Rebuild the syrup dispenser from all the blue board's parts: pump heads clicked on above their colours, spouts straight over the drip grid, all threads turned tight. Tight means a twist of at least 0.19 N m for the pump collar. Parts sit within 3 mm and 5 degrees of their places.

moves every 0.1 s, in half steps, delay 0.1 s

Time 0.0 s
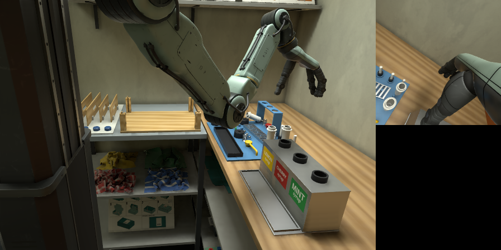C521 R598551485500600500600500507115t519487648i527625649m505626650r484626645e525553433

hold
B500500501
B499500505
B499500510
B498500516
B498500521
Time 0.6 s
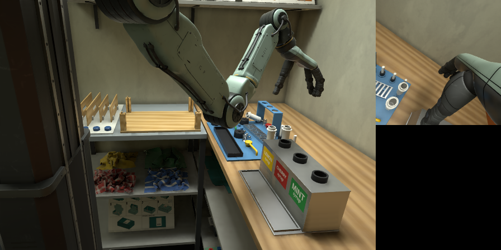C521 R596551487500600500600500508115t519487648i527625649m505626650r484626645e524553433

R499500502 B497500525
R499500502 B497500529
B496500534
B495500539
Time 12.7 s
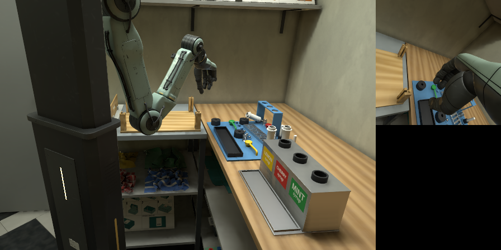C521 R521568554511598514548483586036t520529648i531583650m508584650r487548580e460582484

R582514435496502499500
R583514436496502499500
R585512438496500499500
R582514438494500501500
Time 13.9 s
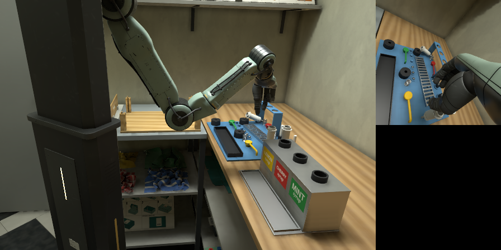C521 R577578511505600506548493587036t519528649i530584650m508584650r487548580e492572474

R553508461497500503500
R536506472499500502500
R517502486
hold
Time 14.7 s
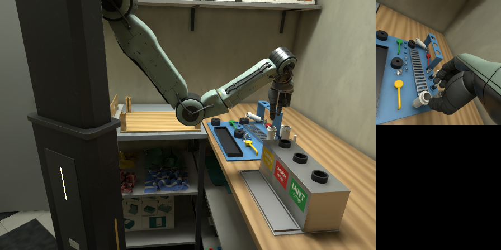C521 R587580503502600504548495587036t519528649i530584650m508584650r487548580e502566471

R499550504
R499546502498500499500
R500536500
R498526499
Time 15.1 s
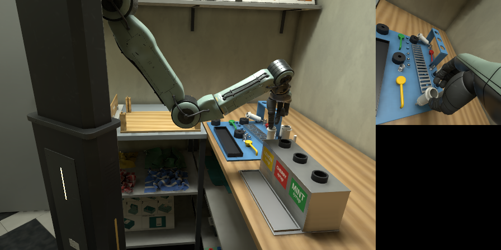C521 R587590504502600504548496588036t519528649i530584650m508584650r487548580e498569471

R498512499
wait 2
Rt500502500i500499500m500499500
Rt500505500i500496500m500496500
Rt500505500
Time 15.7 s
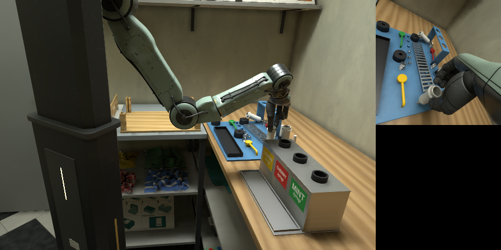C521 R587593504503600504548496587036t520529649i530584650m508584650r487548580e496570471

Rt500505500i500495500m500496500
Rt500504500i500495500m500496500
Rt500504500m500496500
Rt500499500i500495500m500501500
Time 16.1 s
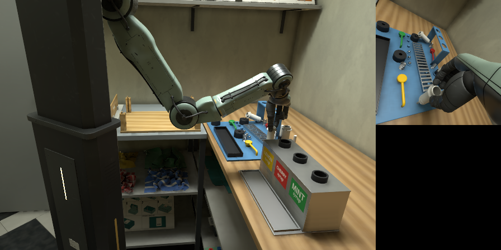C521 R587593504503600504548496587026t520534649i531578650m508580650r487548580e496570471

Ri500495500m500501500
Rt500508498i500498499m500496499r500500499
Rt501519495i499495498m500492497r500500497
R500498500t502518496i499496498r500500496
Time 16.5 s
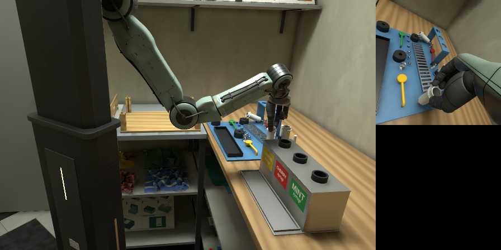C521 R587593504503600504548496587025t519533649i531574650m508579650r487548580e496570471

R500484500t502517495i499493498m500492497
R500466500t503518495i498490497m499491497r500500496
R500448497500504500500t503520494i498489497
R500434490500506500500t503521493i498488496m499490496r500500497
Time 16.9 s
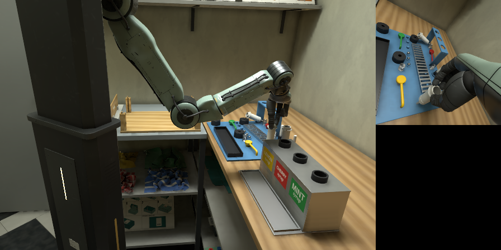C521 R587589504503600504548496587021t519537648i531576650m508578649r487548576e497569471

R501420477500510500500r500501497
R500412462502514501500t503524492i498486496m500489496r500501497
R503414443500518503500t503526491i498486495m500488495r500501497
R503422427499520502500t504528490i498484495m500487495r500501497
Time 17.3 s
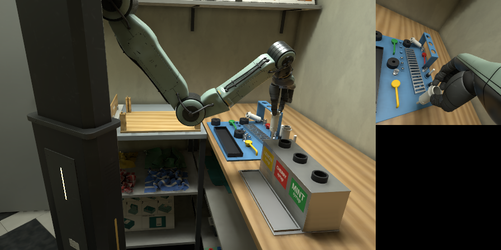C521 R587572499503600504555495583020t519537648i531576650m507577649r487549571e503566469

R503436417500520500500
R503446412500522500500r500501498
R503454404499522502500
R503462402499524502500r500502499
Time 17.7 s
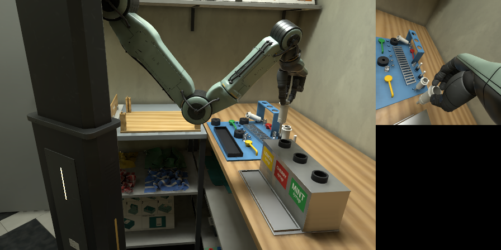C521 R588557481504600503568495573019t519537648i532575650m508577649r487550569e508561461

R504470400500524500500
R503476399500524500500
R502482396499524502500
R504486394497524500500
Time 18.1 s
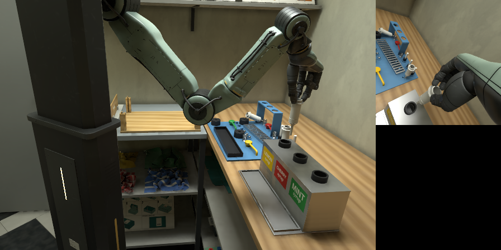C521 R589550458504600503580495560019t519537648i532575650m508577649r487552567e510558451

R504492397498524499500
R504496397500522500500
R504502394499520502500
R502506396497520500500
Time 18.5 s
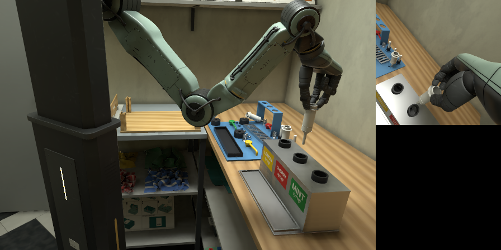C521 R590548435504600503589495544019t519537648i532575650m508577649r487552567e509555440

R502510406498516499500
R502514422498512499500
R503520443498510499500
R501522464498508499500
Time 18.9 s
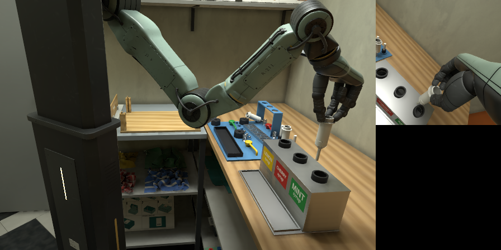C521 R591550414504600502594495533019t519537648i532575650m508577649r487552567e507552431

R500514484
Rt505529489
R499500502
hold
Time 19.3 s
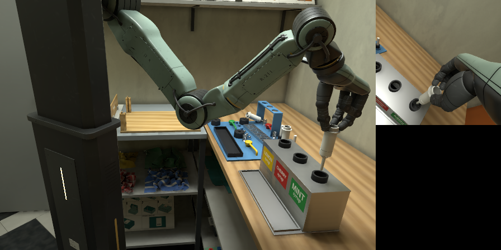C521 R591553409505600501595495530019t519537648i532575650m508577649r487552567e505553430

R500502500
R500516500498500499500
R500532500t505528490i496484494
R499546502
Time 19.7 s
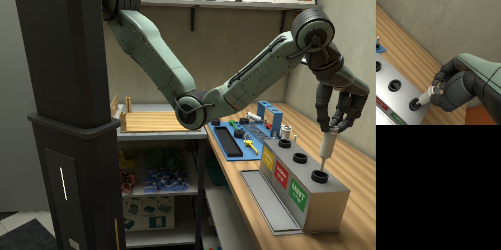C521 R591555409505600501595495530019t520538648i532575650m508577649r487552567e505554431

R500552500
R500544500
R498536499
R498534499498500499500
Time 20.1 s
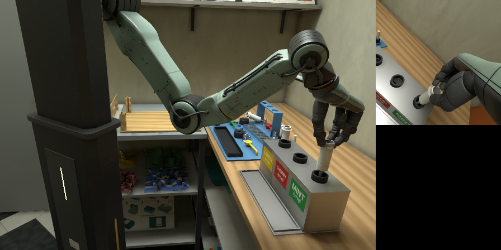C521 R591565409505600501595495530020t521537648i530576650m508576649r487552567e501558433

R499536502
R499548502
R500558500
R500556500
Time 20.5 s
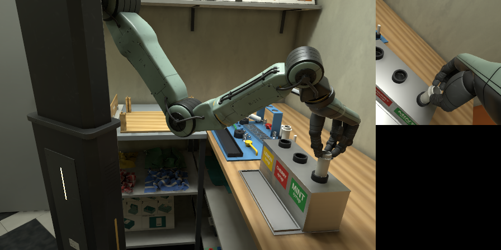C521 R591574409505600500595495530020t521537648i530576650m508576649r487552567e498562435

R500546500
R499534502
R499522502t503528490i498483494
R500510500
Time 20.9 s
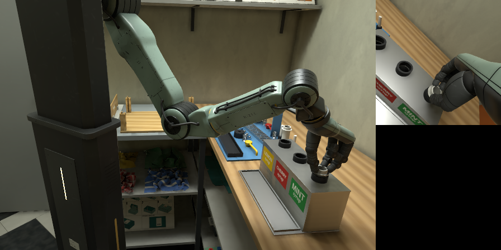C521 R591585409505600500595495530020t521537648i530576650m508576649r487552567e494565437

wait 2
Rt501515496i499491497m500494498
Rt500501500i499500500m500499500
R498500499t500499500i500501500m500501500
R500496500
R500476503t500500499i500501500m500501500
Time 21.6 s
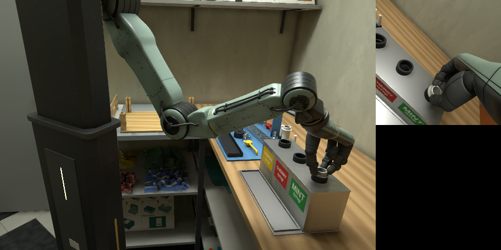C521 R591586409506600500595495530023t520535649i530577650m508577650r487552567e494565437

R501456511t500500499
R506460543t500496500i500505500m500505500r500500501
R511478579t500493500i500507500m500508500r500498505
R513490601i500505500m500507500r500499506
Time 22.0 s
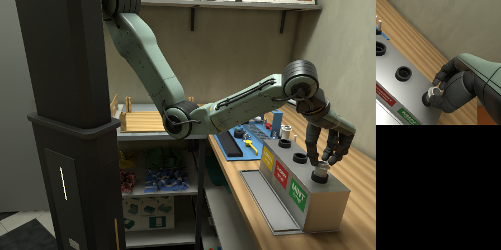C521 R591579413506600500595494530026t520534648i531579650m508579650r487552568e496564438

R515496608502500501500t499497500m500502500r500499506
R513498607r500499506
R513498607m500498500r500498505
R513500607r500498505
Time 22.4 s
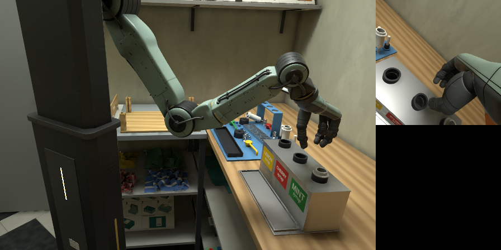C521 R594578436505600500595495530037t520528648i531584650m508585650r487550575e496567449

R513500607
R513502607
R513502607502502501500
R513502607
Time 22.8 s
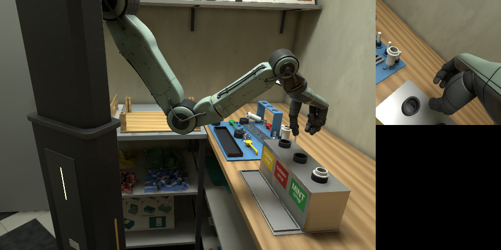C521 R597578460505600500595495530036t519528648i531584650m508584650r487548580e496569460

R515502605
R515504605
R515504605
R513502598
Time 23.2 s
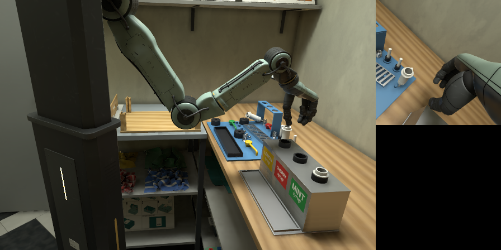C521 R601579484504600501596496529036t519528648i531584650m508584650r487548580e498569470

R510502586
R508502566
R506502546
R502500523
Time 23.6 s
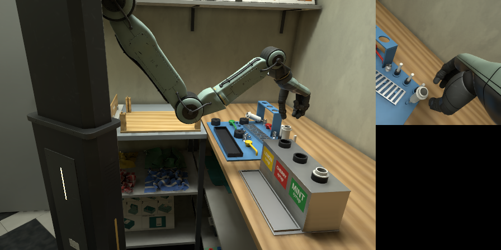C521 R603579503504600500596496529036t519528648i531584650m508584650r487548580e500567478

R501500506
hold
hold
R498522499
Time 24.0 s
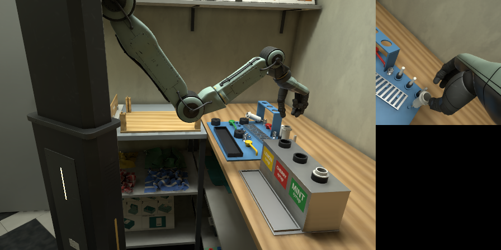C521 R604579506504600501596495529036t519528648i531584650m508584650r487548580e500567480

R498544499503502500500
R500550500
R501544498
R500536500
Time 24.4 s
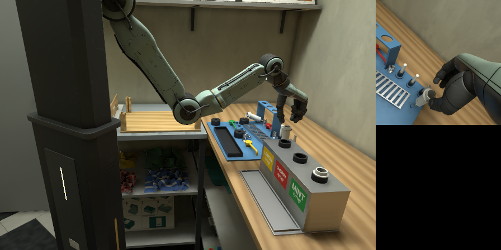C521 R604587506504600502596495528036t519528648i531584650m508584650r487548580e497569479

R500524500
R500512500
hold
hold
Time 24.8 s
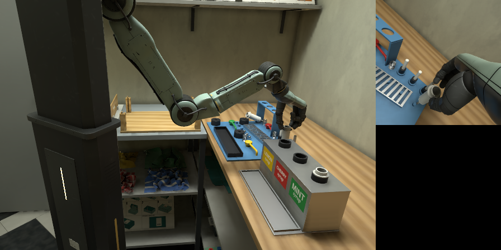C521 R604593506504600502596495528036t519528648i531584650m508584650r487548580e495570479

hold
Rt500503500i500496499m500497500
Rt500504500i500494499m500496500
Ri500495500m500496500
Rt500503500i500497500m500496500
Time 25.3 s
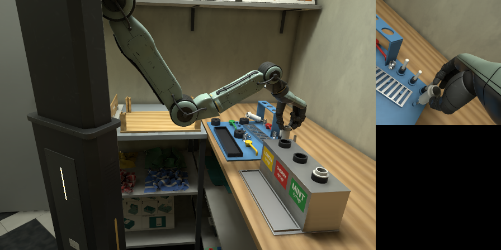C521 R604593505505600502596495528030t519531648i531580649m508581650r487548580e495570479

Rt500503500i500497500m500496500
Rt500503500i500496500m500496500
Rt500499500i500496500m500501500
Rt499500500i500501500m500499500
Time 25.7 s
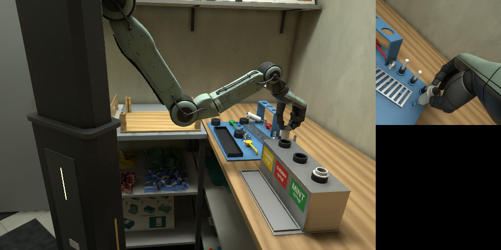C521 R604593505505600502596495528025t520533649i531576650m508578650r487548580e495570479

Rt501511497i499497499m500495498r500500498
Rt502522494i499493497m500490496r500500496
R500492500t501514497i499494499m500493498
R500476500t501514497i499492498m500494498r500500496
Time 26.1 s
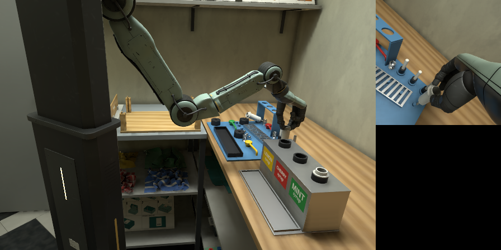C521 R604593505505600502596495528021t520536648i531576650m508576649r487548577e495570479

R498458499t501516495i498490497m500492497r500500497
R498442493t502518494i498489496r500500497
R495428481t502519494i498488496m499490496r500500497
R492418462499502502500t502521494r500501497
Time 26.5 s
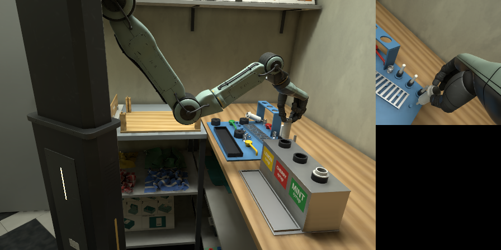C521 R603582504505600502596495528021t520536648i530576650m508575649r487548573e498569479

R489416444499504502500t502524493i499486496m499489496r500501497
R483424432500504500500t502527491i498485495m500488495r500501497
R482434421500504500500t503528490i498484495m500487495r500501497
R481444412499504502500
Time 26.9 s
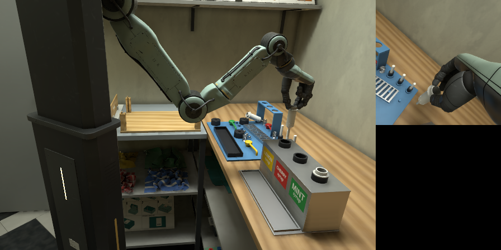C521 R600565491506600502597494525020t519536648i531576650m508575649r487550569e503565475

R479454408500504503500r500502499
R478462404500504503500
R477468401499504502500
R479472400499504502500
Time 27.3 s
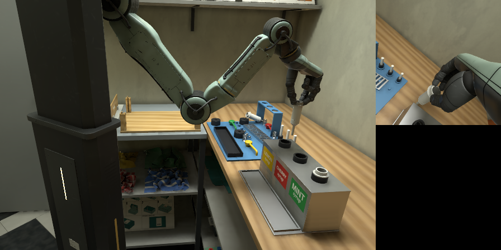C521 R596555471505600502597495522019t519537648i531575650m508575649r487552568e506563465

R477480399499504502500
R477486399500504500500t502525491i498486495m499488495r499500499
R478494404500504500500t502526491i497485495
R480500414t502523493i498486496m500489496
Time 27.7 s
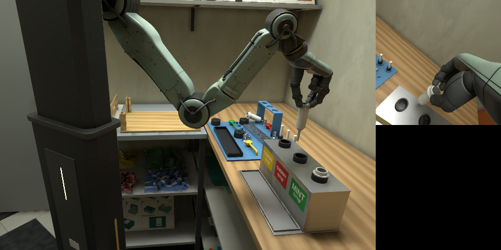C521 R591551448506600502598494519019t519537648i531575650m508575649r486552567e506561454

R483510432499502502500t503526491i497485495m500488495
R488518454t502523492i498486495m500489495
R495518475499502502500t502522493i498487496m499490496
Rt502519494i498489496m500491496
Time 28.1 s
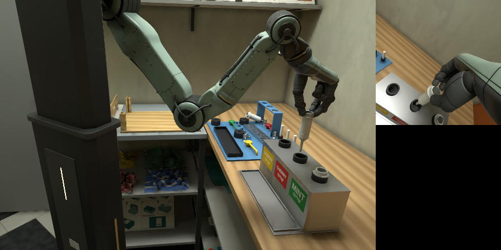C521 R588554435505600501598495518020t519536648i531575650m508575649r486552567e503562446

hold
hold
hold
R500516500498500499500
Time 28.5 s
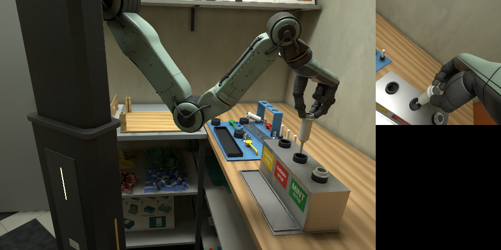C521 R588554435505600501598495517020t519536648i531575650m508575649r486552567e503562446

R503534500498498496500
R502546501
R500548500500500500500
R500542500
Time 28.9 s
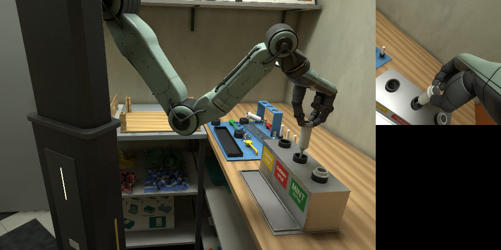C521 R588562435506600500598494518020t519536648i531575650m508575649r486552567e499565447

R500532500
R497532500
R497538500
R500548500
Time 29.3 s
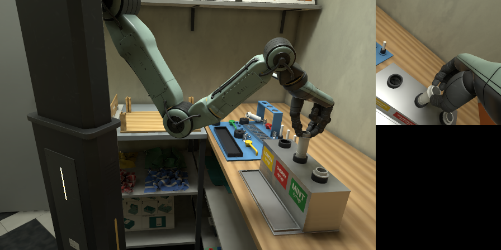C521 R588570435506600500598494518020t519536648i531575650m508575649r486552567e495568449

R500558500
R500554500
R500544500t502521493i498488496
R500530500
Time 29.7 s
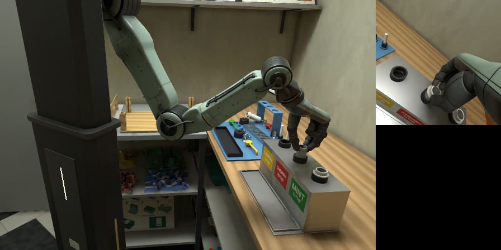C521 R588582435506600500598494518020t519536648i531575650m508575649r486552567e489572451

R499522502t502520494i498489497m499491497
R500510500
hold
hold
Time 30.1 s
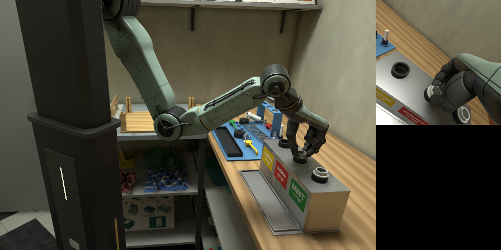C521 R588586435506600500598494518020t519536648i530576650m508575650r486552567e487573452

Rt501515496i499491497m500493497
Rt500505499i500497499m500498499
R500498500t500499500i500501500m500501500
R499492502
R500474503i500501500m500501500
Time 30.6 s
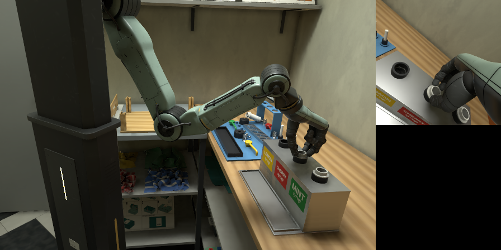C521 R588586435506600500598494518023t519534648i531577650m508576650r486552567e487573452

R501458511t500500499i500501500m500501500
R503468544t500498500i500503500m500503500
R503490578t500493500i499507500m500508500r500499504
R507506599t500490501i500510500m500511500r501497507
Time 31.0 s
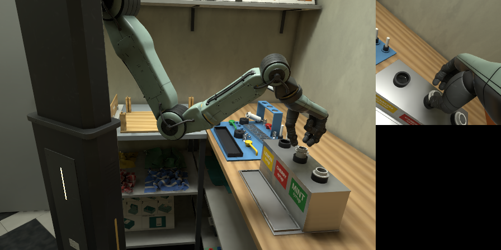C521 R588579439506600500598494518025t519533648i531578650m508578650r486552567e489572453

R508512604t500488500i500511500m500512500r501497509
R508516604502498501500t500488500i500511500m500511500r501498508
R508518604t500489500i500511500m500511500
R509518603i500508500r500500503
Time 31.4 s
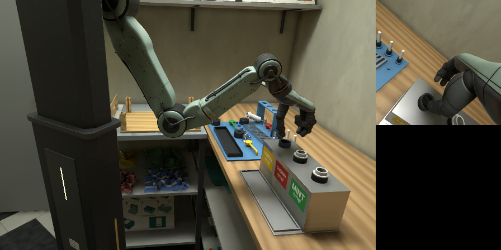C521 R590582464505600500598495519054t519519648i531592650m508593650r487548577e488574463

R506520603500498500500r500500502
R506524603
R506526603502500501500
R506528603502498501500
